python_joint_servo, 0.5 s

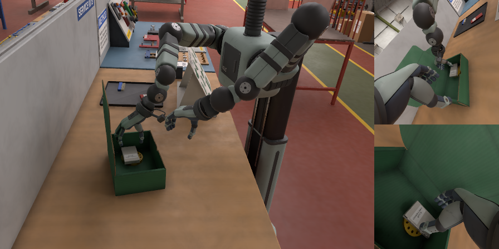R joints 104 -17 60 70 62 13 1, 539 103 92, -1 0 -100, 100 -2 -1, 59, tips 14 3 105, 17 74 105, 3 74 105, -10 75 102. L joints 170 38 -26 128 -22 -20 -79, 410 271 219, 12 -16 -98, -63 75 -20, 53, tips 12 -6 105, 17 -72 105, 3 -72 105, -10 -73 102. Torso joints 786. Base. Camera 714 1106 747, -31 -81 -49, -94 32 7
right.servo_j([1.813, -0.292, 1.053, 1.225, 1.087, 0.230, 0.012])
right.gripper.move(0.059)
right.move_thumb(0.014, 0.003, 0.105)
right.move_index(0.017, 0.074, 0.105)
right.move_middle(0.003, 0.074, 0.105)
right.move_ring(-0.010, 0.075, 0.102)
left.servo_j([2.968, 0.665, -0.462, 2.227, -0.390, -0.352, -1.380])
left.gripper.move(0.053)
left.move_thumb(0.012, -0.006, 0.105)
left.move_index(0.017, -0.072, 0.105)
left.move_middle(0.003, -0.072, 0.105)
left.move_ring(-0.010, -0.073, 0.102)
torso.move(0.786)
base.move(0.000, 0.000, 0.000)

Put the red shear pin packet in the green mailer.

right.servo_j([1.972, 0.134, 1.088, 1.791, 0.964, 0.336, -0.177])
right.gripper.move(0.077)
right.move_thumb(0.013, -0.006, 0.105)
right.move_index(0.017, 0.084, 0.105)
right.move_middle(0.003, 0.084, 0.105)
right.move_ring(-0.010, 0.084, 0.102)
left.servo_j([2.967, 0.665, -0.463, 2.226, -0.391, -0.353, -1.380])
left.move_thumb(0.013, -0.006, 0.104)
left.move_index(0.018, -0.071, 0.105)
left.move_middle(0.004, -0.072, 0.105)
